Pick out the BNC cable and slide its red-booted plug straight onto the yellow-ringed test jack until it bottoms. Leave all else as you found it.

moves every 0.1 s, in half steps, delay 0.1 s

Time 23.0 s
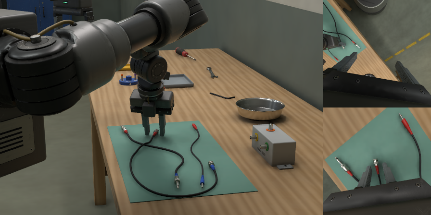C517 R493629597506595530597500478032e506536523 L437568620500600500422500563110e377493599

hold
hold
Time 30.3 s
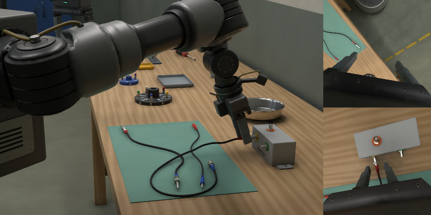C517 R551622567532595507519501402041e524534506 L437568620500600500422500563110e377493599

R500496500
R497484501
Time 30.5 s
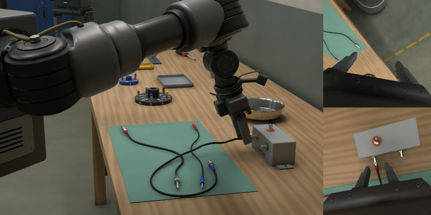C517 R551622567531595507519501402041e524534506 L437568620500600500422500563110e377493599

R494470499
R483450497
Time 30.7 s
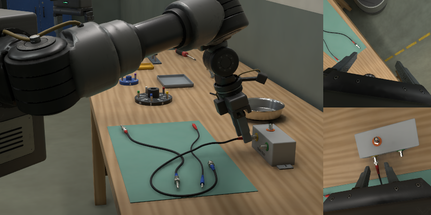C517 R550619567532595507519501402041e524533506 L437568620500600500422500563110e377493599

R473436495
R464426494e486436492
